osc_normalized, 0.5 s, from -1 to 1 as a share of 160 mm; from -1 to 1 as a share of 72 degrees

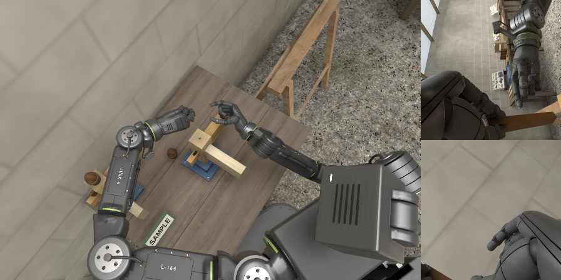R 524 39 300, 54 82 17, 83 -55 5, 23, tips 13 15 105, 13 64 105, 6 37 62, -8 33 55, -18 33 50. L 541 122 353, 53 -63 -57, 57 76 -30, 4, tips 12 -28 104, 21 -42 106, 5 -46 105, -9 -36 47, -18 -35 43. Base. Camera 142 232 1147, 33 -15 -93, -53 -85 -6

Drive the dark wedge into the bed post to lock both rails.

[-0.024, -0.031, -0.006, 0.000, 0.000, 0.000, 0.43, 0.000, 0.000, 0.000, 0.000, 0.000, 0.000, 0.000, 0.000, 0.000, 0.000, 0.000, 0.000, 0.000, 0.000, 0.000, -0.273, 0.291, -0.211, 0.104, -0.096, -0.218, 1.00, 0.008, -0.002, -0.001, 0.000, 0.000, 0.000, 0.000, 0.000, 0.000, 0.000, 0.000, 0.000, 0.000, 0.000, 0.000, 0.000, 0.000, 0.000]
